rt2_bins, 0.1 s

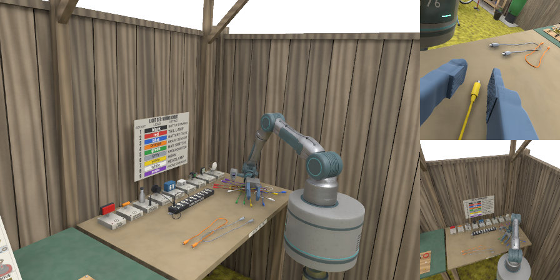R 418 -90 894, -42 83 -37, 87 49 12, 34. Base. Camera -196 1503 1619, 48 -85 -23, -87 -50 5

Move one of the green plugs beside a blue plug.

0 135 125 127 128 128 121 158 128 128 128
